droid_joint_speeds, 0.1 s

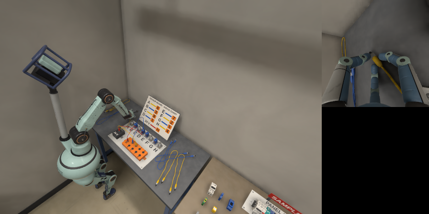R joints 5 33 116 115 37 29, 560 87 12, 59 49 -64, -51 -40 -76, 24, tips 0 -21 147, 18 7 146, -18 8 146. Torso joints 262. Base. Camera -207 -948 1191, 60 48 -64, 67 -74 7

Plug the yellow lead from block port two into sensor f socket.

[0.00, -0.01, 0.01, 0.01, 0.01, -0.01, 0.96, 0.000, 0.000, 0.000, -0.060, -0.020, -0.058, 0.072, -0.031, -0.066, 0.000, 0.000, 0.000, 0.00]
